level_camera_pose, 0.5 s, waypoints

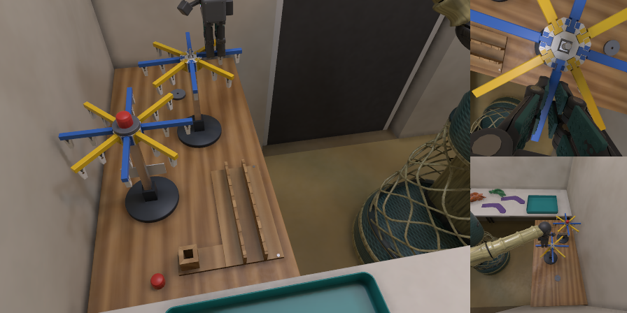R -53 469 782, 1 100 -1, -18 1 98, 11. Base. Camera 1497, 0 76 65, 100 0 0
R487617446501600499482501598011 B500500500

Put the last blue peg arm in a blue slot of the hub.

R487620445501600499482501598000
